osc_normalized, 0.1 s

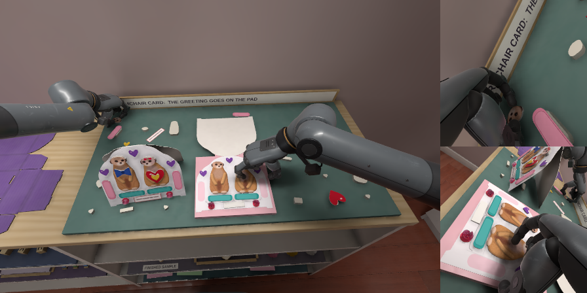R 443 -105 38, -1 -4 -100, 16 99 -4, 38, tips 18 9 115, 27 84 116, 6 44 75, -13 40 66. L 694 369 13, 13 20 -97, -90 43 -3, 10, tips 17 -27 108, 25 -63 109, 6 -45 65, -13 -42 58. Base. Camera 126 -1 554, 63 0 -77, -1 -100 0

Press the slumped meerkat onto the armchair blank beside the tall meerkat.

[-0.021, 0.044, -0.003, 0.030, 0.001, 0.042, 0.23, 0.000, 0.000, 0.000, 0.000, 0.000, 0.000, 0.000, 0.000, 0.000, 0.000, 0.000, 0.000, 0.000, 0.000, 0.000, 0.000, 0.000, 0.000, 1.00, 0.000, 0.000, 0.000, 0.000, 0.000, 0.000, 0.000, 0.000, 0.000, 0.000, 0.000, 0.000, 0.000, 0.000, 0.000]
